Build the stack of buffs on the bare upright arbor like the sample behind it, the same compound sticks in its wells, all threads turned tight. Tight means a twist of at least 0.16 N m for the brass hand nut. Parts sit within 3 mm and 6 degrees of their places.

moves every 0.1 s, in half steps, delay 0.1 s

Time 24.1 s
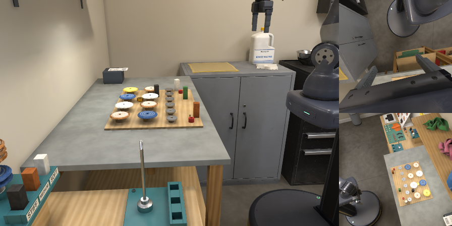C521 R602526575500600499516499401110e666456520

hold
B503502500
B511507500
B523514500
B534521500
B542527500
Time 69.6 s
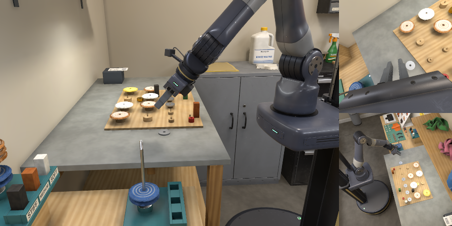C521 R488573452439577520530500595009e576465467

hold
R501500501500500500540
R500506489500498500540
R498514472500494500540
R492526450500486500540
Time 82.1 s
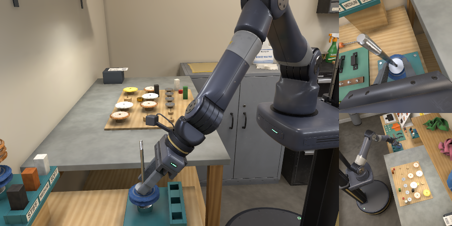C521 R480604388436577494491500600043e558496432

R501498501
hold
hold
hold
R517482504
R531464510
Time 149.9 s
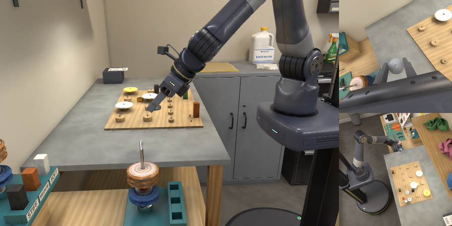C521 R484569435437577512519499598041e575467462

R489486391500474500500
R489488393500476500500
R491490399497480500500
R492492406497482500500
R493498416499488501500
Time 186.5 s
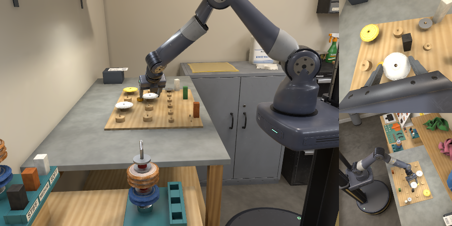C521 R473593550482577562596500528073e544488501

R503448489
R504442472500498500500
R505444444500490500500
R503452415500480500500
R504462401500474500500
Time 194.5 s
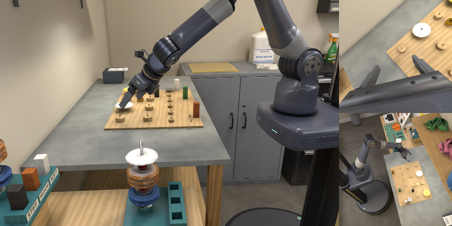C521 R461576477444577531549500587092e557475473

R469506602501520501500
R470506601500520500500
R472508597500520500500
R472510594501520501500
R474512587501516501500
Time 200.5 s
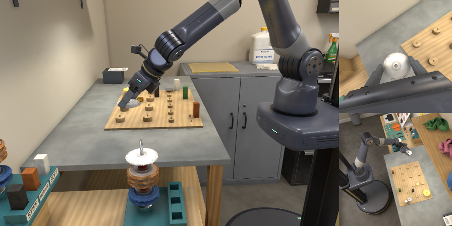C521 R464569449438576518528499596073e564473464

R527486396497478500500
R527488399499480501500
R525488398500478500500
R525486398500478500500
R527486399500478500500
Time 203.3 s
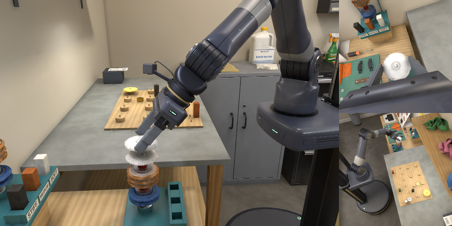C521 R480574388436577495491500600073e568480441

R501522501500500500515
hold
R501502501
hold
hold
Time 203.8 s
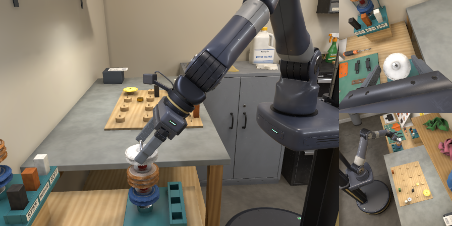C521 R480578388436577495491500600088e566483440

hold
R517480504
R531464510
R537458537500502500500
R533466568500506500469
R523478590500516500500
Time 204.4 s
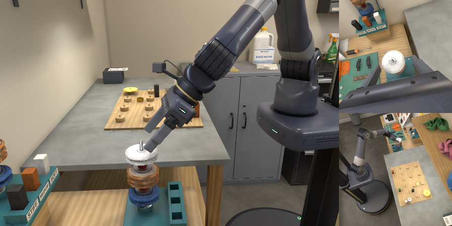C521 R486571393436576495492500600087e571477443

R514492598499528499500
R506500598500534500500
R503504595500538500500
R505504594500540500500
R505504591500538500500
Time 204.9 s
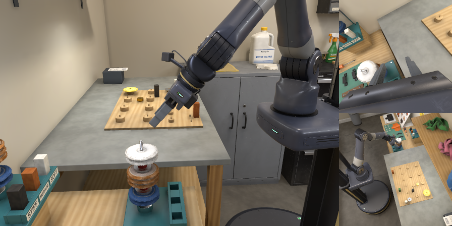C521 R488570420438577515524500597057e574470453

R503504592500538500500
R503506592500538500500
R505506591501538499500
R505504591501538499500
R506504589500538500500
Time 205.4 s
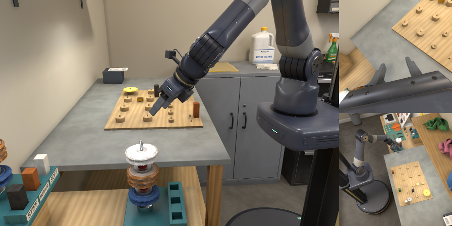C521 R489572442446577534553500585057e573469458

R508506591500538500500
R506506589500538500500
R506504589501538501500
R506504589501538501500
R508504588500538500500
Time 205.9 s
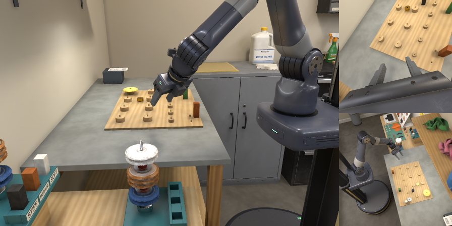C521 R490574468462577552581500558057e568470464

R508504588500538500500
R508504588500538500500
R508506588500538500500
R509506587500538500500
R508504585501538499500
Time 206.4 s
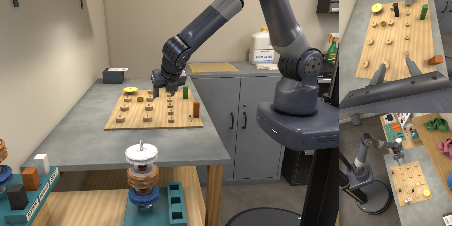C521 R492575492483577562597500526057e562472472

R508504585501538499500
R508504585500538500500
R509504584501538501500
R509504584501538501500
R509504584500536500500
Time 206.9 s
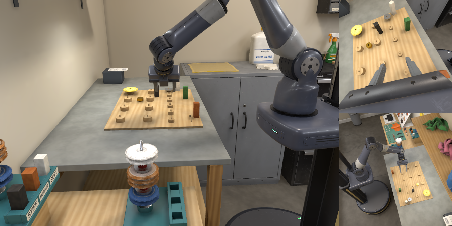C521 R493577512504577564600500494057e556475480

R509504584500536500500
R508504582500538500500
R507506581500538500500
R508506582500538500500
R509504581501538501500
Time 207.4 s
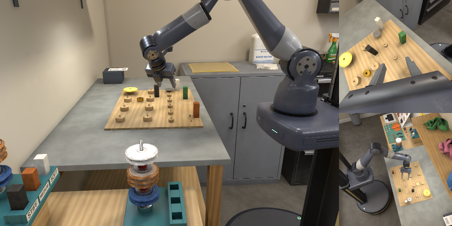C521 R495579537528577557590500456057e547484495

R508504580503536500500
R508504580501536499500
R507504578500538500500
R508504580501538501500
R508506580500536500500
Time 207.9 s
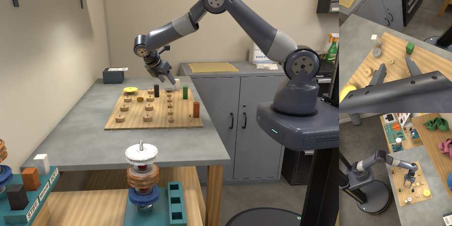C521 R496580558547577544569500428057e541495509

R507508584500534500500
R505510585500532500500
R504514584501522501500
R503518574501510501500
R502518552
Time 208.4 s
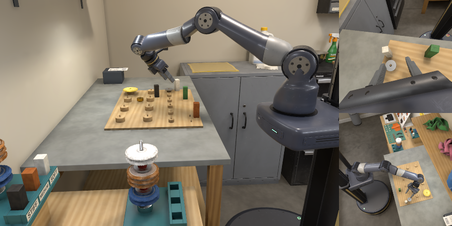C521 R497584580555577532550500413057e537514525

R503518533501500499500
R502510514
hold
hold
hold
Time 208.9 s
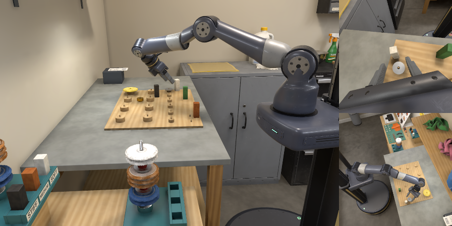C521 R497587585556576532550500413057e537519527

hold
R502500496
R503500494
hold
hold
hold
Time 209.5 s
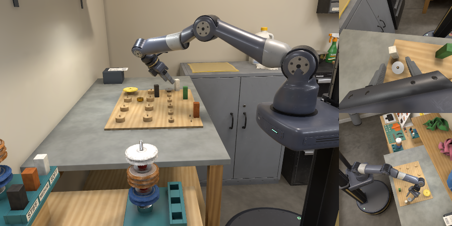C521 R497587584556576532550500413057e537518527

R503514500
R503530500
R501534501
R501530501
R503524500
R503518500
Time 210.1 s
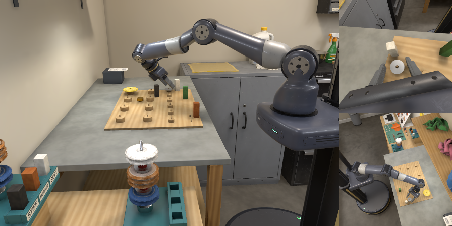C521 R497594585556576532550500413057e536522528

R501508499
hold
hold
R503498500500500500460
R503498500500500500460
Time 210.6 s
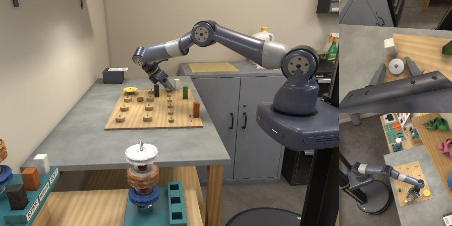C521 R497596585556576532550500413057e535523528

R501498499500500500460
R501498499500500500460
R501500499500500500490
R503498500500500500490
R503498500500500500490
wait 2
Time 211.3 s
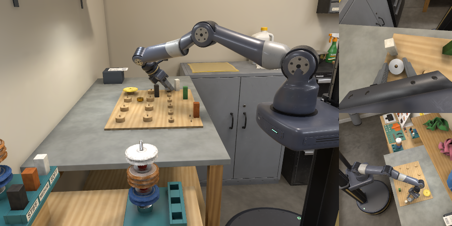C521 R497596585556576532550500413041e535524528

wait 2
R501482499
R502464496
R502448485
R501440472501496501500
R498442445501486501500
R496452422500476500500
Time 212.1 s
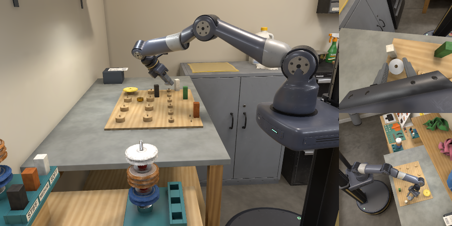C521 R497587582556576533551500414041e537516525

R495464415499468499500
R495476421499466501500
R493482422499464501500
R492486420500462500500
R492488420500464500500
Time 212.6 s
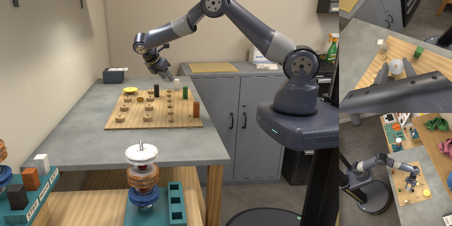C521 R495578559542577549576500435041e543491506

R493490422500464500500
R493490419499464499500
R493492419499464499500
R492492420499464501500
R492492420499464501500
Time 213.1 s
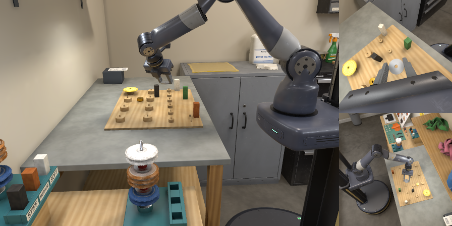C521 R493576537523576560593500464041e549481492

R492490420500464500500
R491492419500464500500
R491492419500464500500
R492492418499464499500
R492490418500462500500
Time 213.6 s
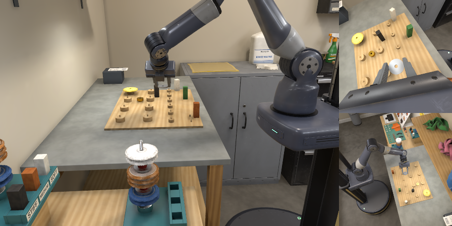C521 R490574515501576564600500498041e556475481

R491492419500464500500
R491492416499464501500
R491492419499464501500
R492492418500462500500
R491492416499464499500
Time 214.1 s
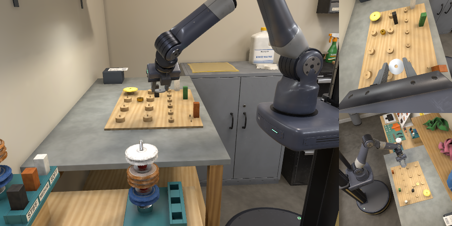C521 R487572492479576561595500532041e563471472

R491490416499464499500
R492492415500462500500
R493492416500462500500
R491492416499464501500
R492492415499464501500
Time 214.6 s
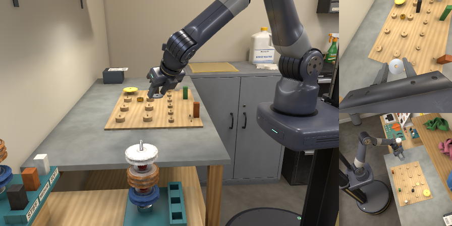C521 R485570469460577551578499562041e568469465

R492492415500464500500
R492490415500464500500
R492492415499464499500
R494492413497462500500
R494492413499462501500
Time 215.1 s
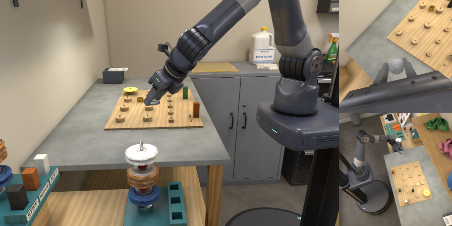C521 R483568445446577534553500585041e571469460

R495490415500462500500
R495492415500464500500
R495490415499464501500
R495490412500462500500
R495490412500462500500
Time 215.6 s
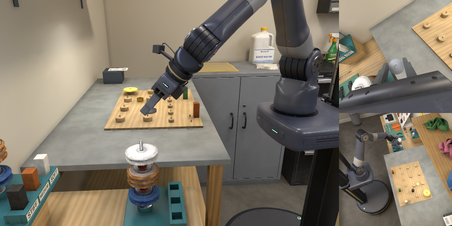C521 R481566423438577516524500597041e572470456

R497494411500464500500
R497496411497470500500
R496496414497476500500
R496500422500484500500
R497504432
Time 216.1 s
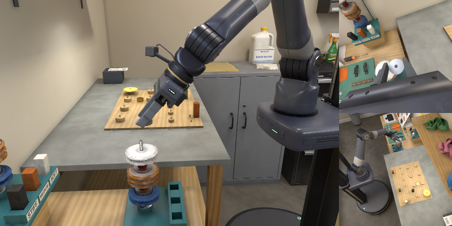C521 R480565399436577497495500600041e571474449

R499512455
R500516476
R500518492
R501518499
R503516503
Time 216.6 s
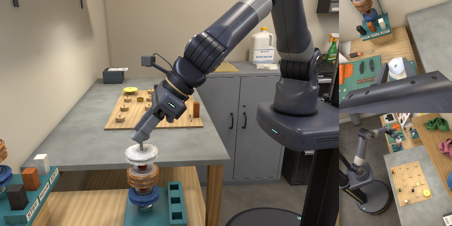C521 R479569387436577495492500600041e568480442

R503514503
R503508503
hold
hold
hold
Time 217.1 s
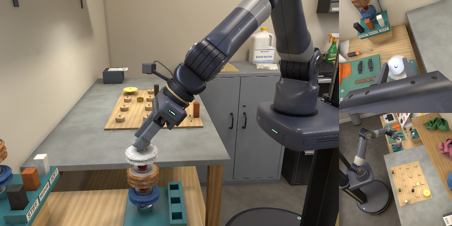C521 R480572387436577495492500600041e568480441

hold
R501498504
R500496506
hold
R501498504
hold
R503498503
R503502503
R501512501
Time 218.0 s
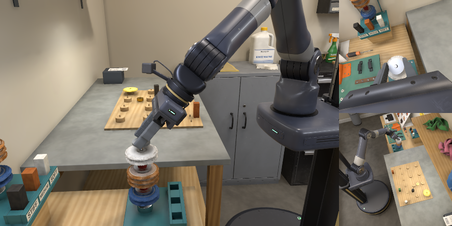C521 R480572388436577495492500600041e568480441

R501518501
R501516501
R501510501499498501513
hold
hold
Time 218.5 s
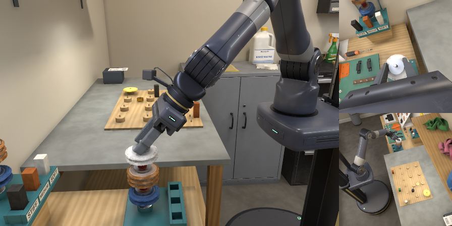C521 R479576388436576494491500600050e567482441

hold
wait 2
R517484504
R531466510
R534458537500502500500
R530464568500506500485
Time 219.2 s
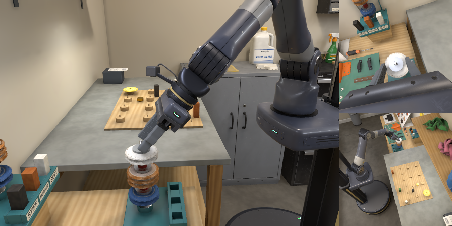C521 R483571389436576494491500600054e571476444

R518478593500512500500
R507490605500520500500
R500498612499526499500
R498502616500530500500
R495504619501532499500
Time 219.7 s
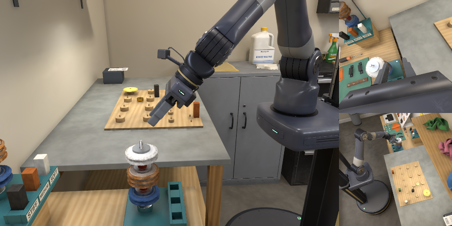C521 R486568415436577504508501600039e575469456

R495504616501530499500
R497504617500530500500
R498504619500532500500
R498504616500532500500
R498504616500532500500
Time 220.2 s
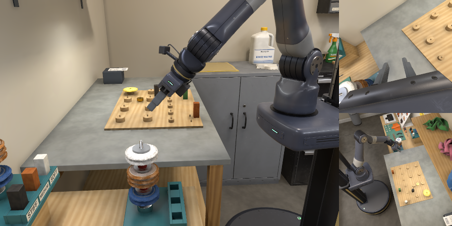C521 R484569446440577522536500593039e574466465

R497504615503530500500
R497504617503530500500
R498504616500530500500
R498504613500530500500
R498504613500532500500
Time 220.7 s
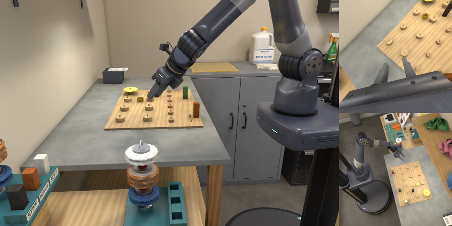C521 R483570474448577537558500581039e572466472

R498504616500532500500
R500504615501530501500
R500504615501530501500
R498504613500530500500
R500504615501532499500
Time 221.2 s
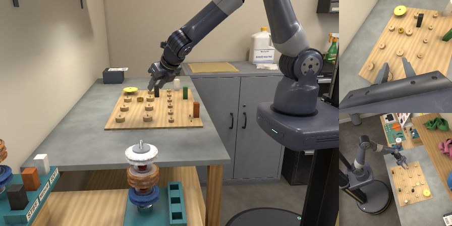C521 R482572508462577551580501559039e565468484

R501502613503532500500
R501504610501530501500
R500504612500530500500
R500504609500528500500
R500506603500526500500
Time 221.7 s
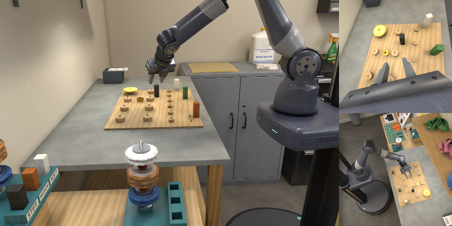C521 R482574539478577560594500534039e558474495

R500508598501524501500
R499512591501516501500
R498514578501508499500
R499518555
R499518531501500501500
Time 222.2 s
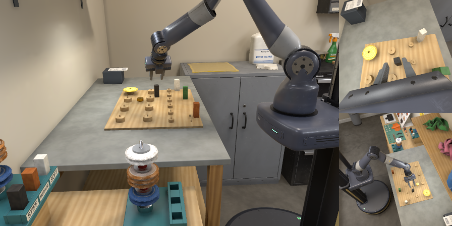C521 R481577563488577563598499519039e552481506

R500510511
hold
R503498500
hold
hold
hold
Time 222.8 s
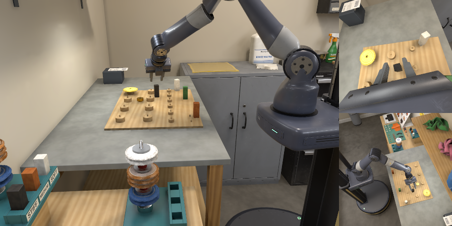C521 R481579565487576563598500519039e552482507

R501500499
R502500496
hold
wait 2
R500514500
R500530500500498500500
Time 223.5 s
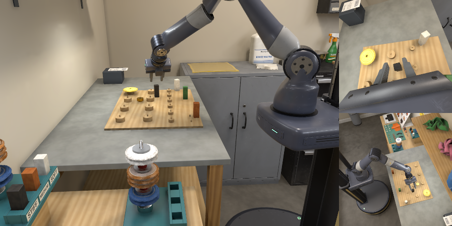C521 R481581565487576563598500519039e551482507

R500534500
R500530500
R501524499
R501518499
R503510500
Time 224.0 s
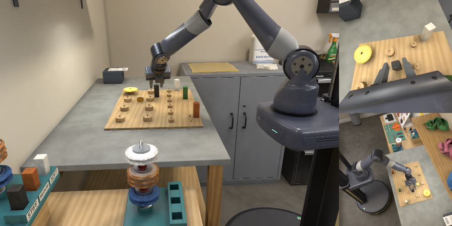C521 R480588565487576563598500520039e548486508

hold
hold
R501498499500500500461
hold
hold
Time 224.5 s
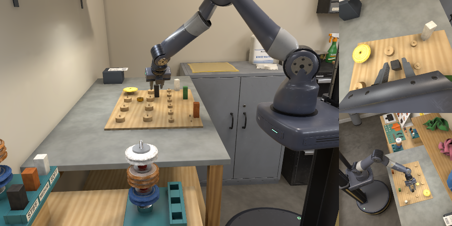C521 R480589565487576563598500520028e548486508

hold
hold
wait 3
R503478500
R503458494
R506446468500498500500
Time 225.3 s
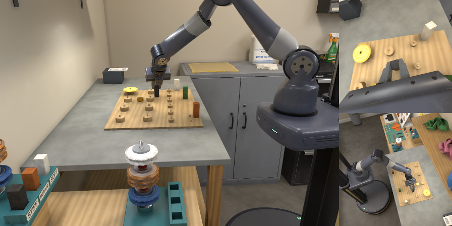C521 R480586565487576563598500520021e550484507

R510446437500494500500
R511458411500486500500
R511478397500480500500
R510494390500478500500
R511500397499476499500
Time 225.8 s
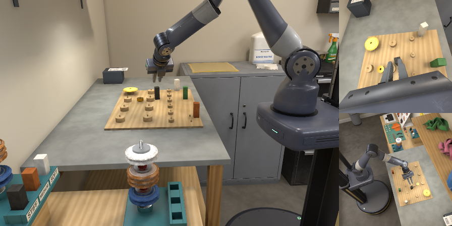C521 R482576544480576561595500532007e558474495

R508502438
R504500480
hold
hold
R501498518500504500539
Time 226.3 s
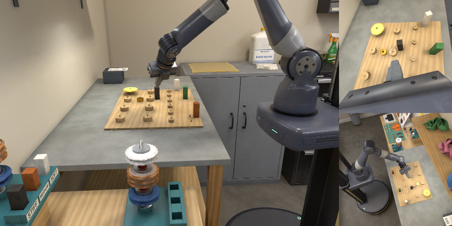C521 R484576533475577559592500539000e560472492

R498496540500510500500
R496498564500516500500
R494500579500520500500
R494504579501518501500
R494508568500514503500
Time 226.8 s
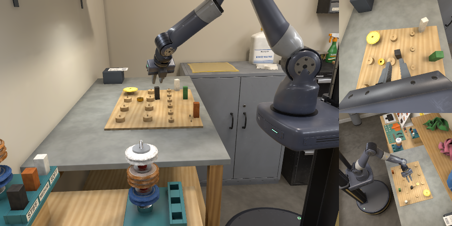C521 R482576548483577562596499528033e555477499

R498512545
R499514525500502500500
R501508510
hold
hold
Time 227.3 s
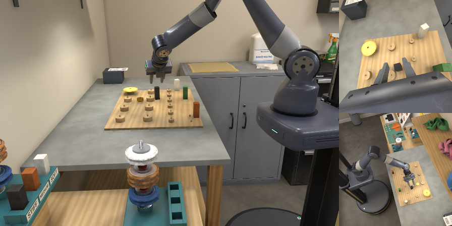C521 R481579556485577562597500523039e553479502

hold
R501516499500502500500
R501530499500506500500
R500534497
R500528497
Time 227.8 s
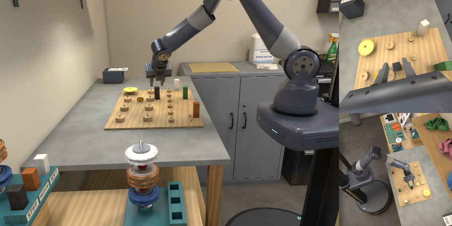C521 R481584556487577563598500521039e551481503

R501524499500502500500
R501518501
R501510501
hold
hold
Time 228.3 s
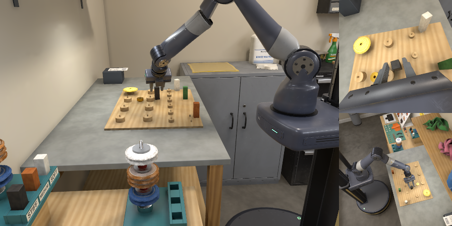C521 R481589556488577563598500520039e548485503

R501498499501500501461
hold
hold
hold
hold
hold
